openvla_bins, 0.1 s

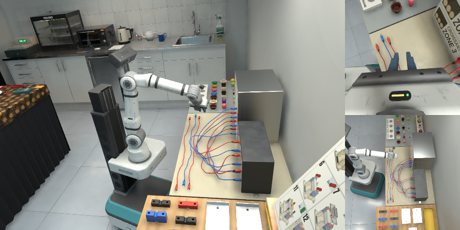R 192 -32 1607, 34 43 83, 89 14 -44, 21. Base. Camera 909, -11 -87 -49

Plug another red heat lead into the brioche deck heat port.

126 130 147 128 118 123 48 128 128 128
